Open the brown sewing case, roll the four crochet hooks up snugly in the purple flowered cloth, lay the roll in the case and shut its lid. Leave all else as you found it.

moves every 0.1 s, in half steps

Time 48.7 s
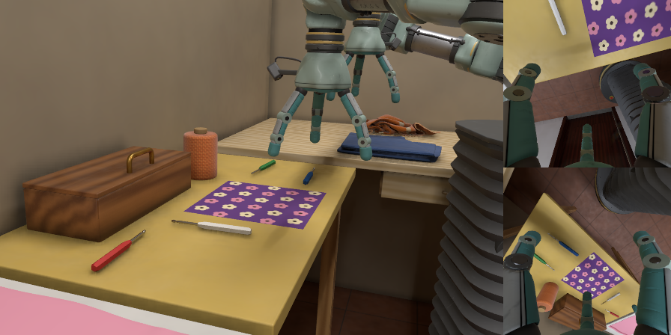C515 R562526523500600500494500400142t500418647i571541647m429541647e587487585 L528540440500600500506500600142t500582647i571459647m429459647e571486385

R502498500 L502498500
B503503498
B509509492
B519519484
B528528476
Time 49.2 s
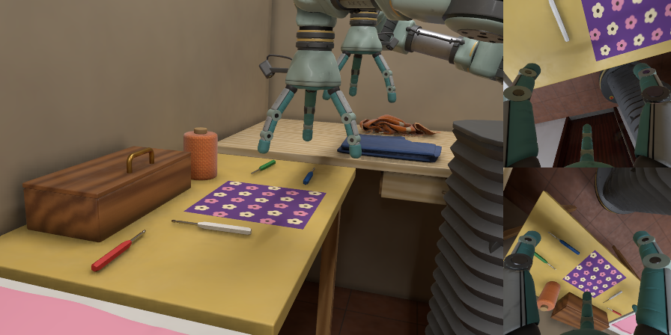C515 R560526523500600500491500400142t500418647i571541647m429541647e586487583 L524539441500600500509500600142t500582647i571459647m429459647e565486384

B536535470
B542540465
B545543462
B546543461
B544542462
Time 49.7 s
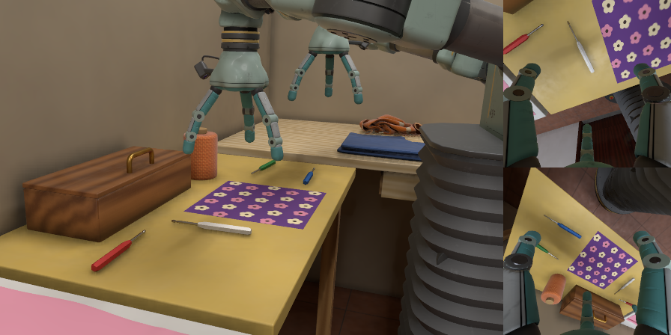C515 R540526516500600500477500403142t500418647i571541647m429541647e576487574 L492540440500600500523500597142t500582647i571459647m429459647e530486379

L506494502 B541539466
B535534470
B528527477
B519518484
B509509492
